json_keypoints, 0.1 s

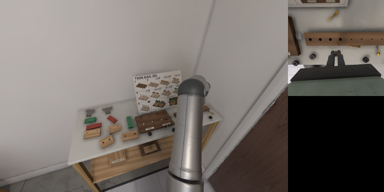R 507 -424 65, 7 0 -100, 8 -100 0, 9. Base. Camera 15 123 676, 77 -25 -59, -31 -95 0
{"arm": {"points": [498.7, -424.6, 184.5, 505.9, -409.9, 64.8, 508.2, -438.5, 64.8]}, "base": [0.0, 0.0, 0.000]}

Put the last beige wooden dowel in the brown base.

{"arm": {"points": [505.1, -370.5, 184.4, 512.9, -360.3, 64.7, 514.1, -380.2, 64.7]}}
